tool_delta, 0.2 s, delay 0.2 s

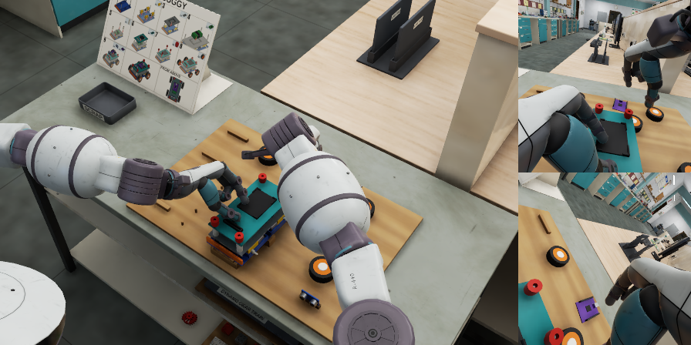R 118 993 950, 28 96 0, 19 -5 98, 47, tips 21 12 154, 21 105 155, 8 54 93. L -52 1018 864, 63 75 -20, -32 3 -95, 15, tips 21 -33 153, 23 -83 155, 9 -54 93. Base. Camera 1905, 0 72 69, 100 0 0

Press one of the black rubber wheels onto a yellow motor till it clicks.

R409510565500470493501t500499500i500501500m500500500 L491498510498498498505t500499500i496489500m500500500 B500500500
